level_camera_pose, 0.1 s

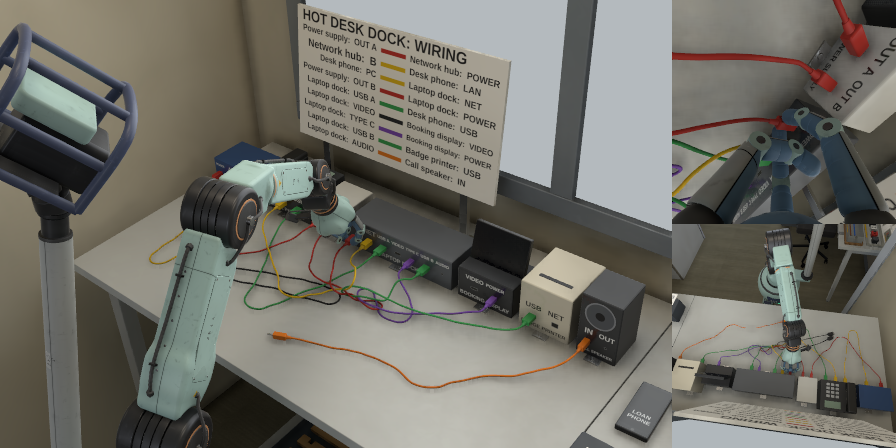R -49 1136 1535, 27 89 37, 56 -46 69, 18, tips 0 28 102, 12 0 146, -11 0 146. Base. Camera 1179, -4 58 81, 100 7 0
R488784634527589537556454569018t500500500i500500500m500500500 B500500500

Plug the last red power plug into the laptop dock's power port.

R488784634527588538556453569015i480500490m520500491
